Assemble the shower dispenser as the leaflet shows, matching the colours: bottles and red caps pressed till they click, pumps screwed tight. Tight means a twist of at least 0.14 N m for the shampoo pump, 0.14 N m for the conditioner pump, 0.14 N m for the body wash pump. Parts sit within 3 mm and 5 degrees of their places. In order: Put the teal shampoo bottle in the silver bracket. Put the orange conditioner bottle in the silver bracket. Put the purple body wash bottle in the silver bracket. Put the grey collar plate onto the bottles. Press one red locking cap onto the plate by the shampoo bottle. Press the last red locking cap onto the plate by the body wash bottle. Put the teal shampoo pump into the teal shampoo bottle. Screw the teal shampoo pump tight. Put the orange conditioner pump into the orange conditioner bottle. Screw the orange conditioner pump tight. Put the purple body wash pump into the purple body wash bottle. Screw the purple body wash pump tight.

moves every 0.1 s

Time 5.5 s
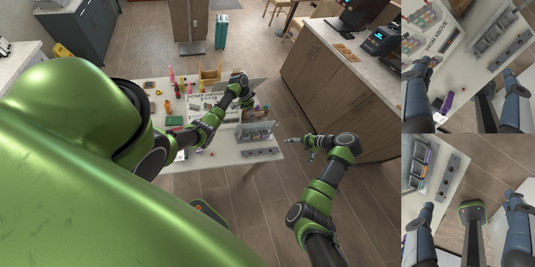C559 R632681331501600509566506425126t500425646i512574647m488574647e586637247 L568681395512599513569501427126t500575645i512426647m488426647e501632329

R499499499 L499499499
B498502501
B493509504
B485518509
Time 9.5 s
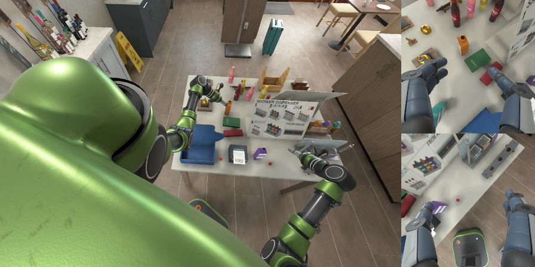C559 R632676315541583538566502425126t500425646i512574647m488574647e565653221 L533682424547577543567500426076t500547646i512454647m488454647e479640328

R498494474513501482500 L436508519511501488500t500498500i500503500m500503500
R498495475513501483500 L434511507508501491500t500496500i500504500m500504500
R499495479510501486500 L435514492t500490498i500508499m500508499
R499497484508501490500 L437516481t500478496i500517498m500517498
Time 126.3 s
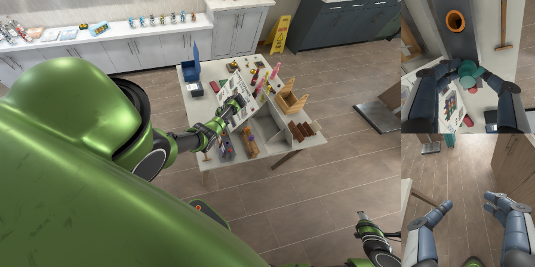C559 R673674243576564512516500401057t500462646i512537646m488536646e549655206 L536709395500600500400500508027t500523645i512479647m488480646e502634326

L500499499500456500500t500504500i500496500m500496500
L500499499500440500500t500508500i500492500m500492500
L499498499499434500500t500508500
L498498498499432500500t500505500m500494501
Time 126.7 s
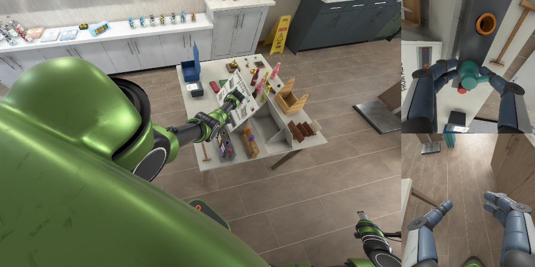C558 R673674243576564512516500401057t500462646i512537646m488536646e549655206 L536709395500600501414501450041t500531645i512472647m488473646e505625335

L498498498499432500500t500501500
L498498498499432500500
L498498498499432500500t500496500i500503500m500503500
L498498499500432499500t500499500i500501500m500501500
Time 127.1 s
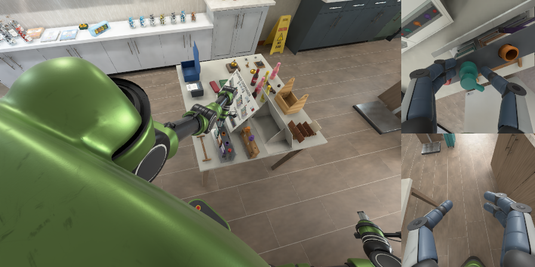C559 R673674243576564512516500401057t500462646i512537646m488536646e549655206 L537709395499600500478500402044t500531645i512471647m488471647e501622340

L497500499500431500500t500492499i500507499m500506499
L497501500500431499500t500484495i500514496m500512497
L498500500500431498500t500479493i500517495m500516495
L499499499500432498500t500503501i500497501m500497501
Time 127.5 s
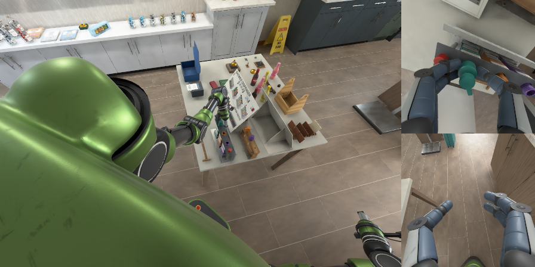C559 R673674243576564512516500401057t500462646i512537646m488536646e550655206 L536709395498600500557501418024t500521643i512481644m488479645e492634333

L499498499501432499500t500506503i500493503m500495502
L500499499501432499500t500506503m500494502
L500499499501435499500t500499502i500502501m500502501
L500499499501454499500t500495500i500505500m500505500
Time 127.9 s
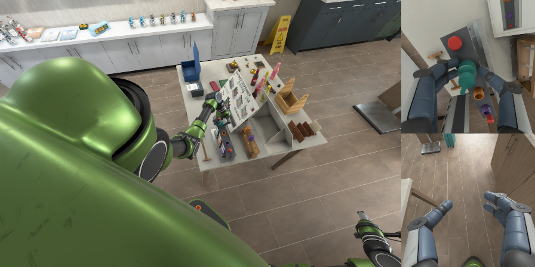C558 R673674243576564512516500401057t500462646i512537646m488536646e550655206 L537709395499600499599501486035t500527646i512475647m488475647e485644319

L499499500501476499500t500494500
Lt500487496i500510497m500509497
L500500500501503500500t500479490i500518493m500517493
L500500499501523500500t500483493i500515495m500514495
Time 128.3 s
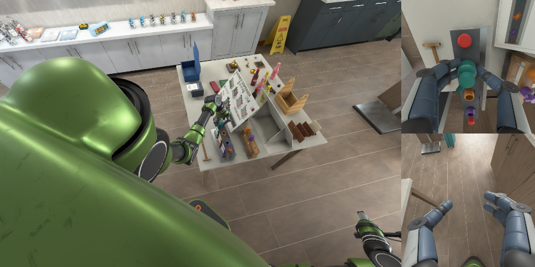C558 R673674243576564512516500401057t500462646i512537646m488536646e550655206 L537709395500600499600500506025t500521645i512479647m488479646e484646316

L499499499500545500500t500490496i500509497m500509497
L499499499500560500500t500492497
L499499499500566499500m500508498
L499499499499568499500t500489496i500509497m500509497
